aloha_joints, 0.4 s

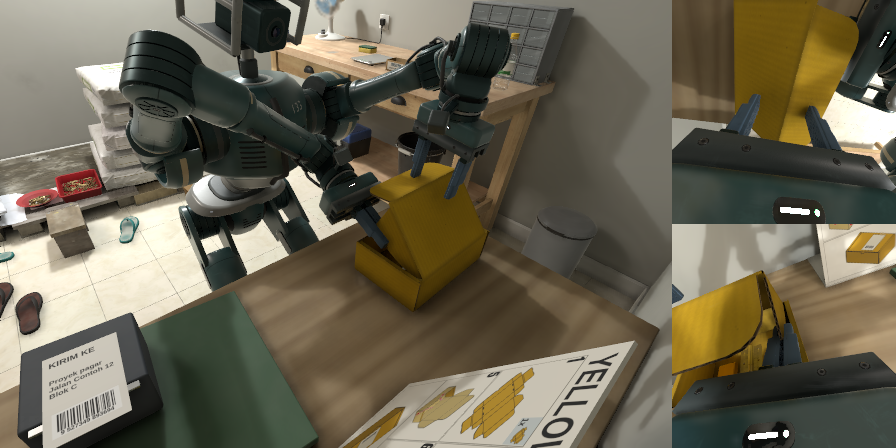R joints 130 8 -121 122 -131 79 130, 490 -15 912, 92 -2 -40, -5 -100 -8, 2. L joints 119 17 -96 64 -60 107 -38, 495 89 995, -12 -1 -99, -99 -3 12, 64. Torso joints 203. Base. Camera 797 -393 1286, -61 53 -59, 64 77 3
[2.075, 0.289, -1.684, 1.120, -1.041, 1.876, -0.659, 0.58, 2.261, 0.147, -2.104, 2.126, -2.282, 1.386, 2.273, 0.02, 0.203, 0.000, 0.000, 0.000]

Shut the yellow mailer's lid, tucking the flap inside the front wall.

[2.092, 0.333, -1.741, 1.239, -1.059, 1.758, -0.628, 0.47, 2.264, 0.151, -2.098, 2.117, -2.264, 1.379, 2.255, 0.00, 0.203, 0.000, 0.000, 0.000]
